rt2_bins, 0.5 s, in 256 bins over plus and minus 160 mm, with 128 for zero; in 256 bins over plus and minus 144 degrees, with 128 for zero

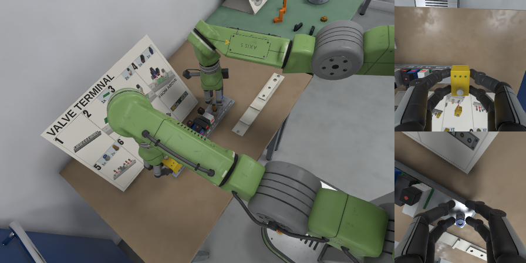R 571 -22 55, 0 0 -100, 54 -84 0, 17, tips 18 -16 147, 18 17 147, -18 17 147, -18 -17 146. L 512 264 132, 0 0 -100, -1 100 0, 28, tips 18 22 146, 18 -22 145, -18 -22 146, -18 22 146. Base. Camera 228 330 699, 42 -28 -86, -77 -61 -18

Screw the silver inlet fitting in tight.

0 128 128 128 128 128 128 255 128 134 127 128 122 127 128 128 127 128 128 128 128 128 128 128 128 128 230 128 128 128 128 128 128 128 128 128 128 128 128 128 128 128
